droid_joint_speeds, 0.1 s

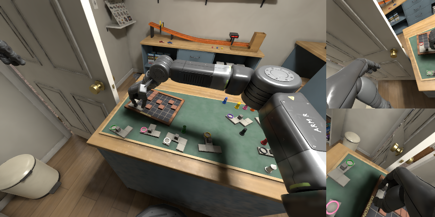R joints 101 21 -94 85 92 -51 7, 545 40 946, 0 2 -100, 53 85 2, 11, tips 15 28 125, 15 65 126, 7 44 69, -10 41 63, -22 40 57. L joints 120 65 -66 107 -92 104 -140, 426 324 1190, 0 0 -100, -100 0 0, 96, tips 15 12 123, 21 -106 124, 4 -106 125, -13 -107 122, -28 -104 102. Torso joints 238. Base. Camera 123 -10 1329, 70 -11 -70, -13 -99 1

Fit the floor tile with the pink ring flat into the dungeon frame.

[0.04, 0.43, -0.01, 0.87, -0.22, 0.01, 0.28, 0.89, 0.000, 0.000, 0.000, 0.000, 0.000, 0.000, 0.000, 0.000, 0.000, 0.000, -0.003, 0.010, 0.000, 0.000, 0.000, 0.00, 0.00, 0.00, 0.00, 0.00, 0.00, 0.00, 0.00, 0.000, 0.000, 0.000, 0.000, 0.000, 0.000, 0.000, 0.000, 0.000, 0.000, 0.000, 0.000, 0.000, 0.000, 0.000, 0.000, 0.000, 0.000, 0.00]
